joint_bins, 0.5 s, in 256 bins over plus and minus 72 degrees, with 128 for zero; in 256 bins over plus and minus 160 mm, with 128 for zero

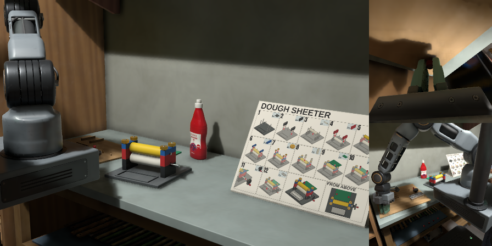R joints -60 53 92 17 33 -85, 287 453 26, -11 13 -99, -76 -65 0, 12. Torso joints 450. Base. Camera -605 -1067 483, 74 64 -22, 66 -75 0

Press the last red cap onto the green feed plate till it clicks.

137 112 144 128 129 119 1 128 128 128 128
